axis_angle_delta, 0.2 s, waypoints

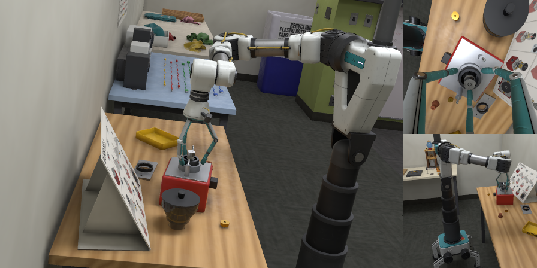R 521 -74 144, 0 0 -100, 95 -33 0, 67, tips 0 -40 199, 35 20 199, -35 20 199. Base. Camera 923 1397 772, -26 -91 -33, -96 23 14

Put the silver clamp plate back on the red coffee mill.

position: 0.0 0.0 0.0; gripper: 7.5; thumb: 0.0 -0.3 0.0; index: 0.4 0.2 0.0; middle: -0.3 0.2 0.0
base: 0.0 0.0 0.0
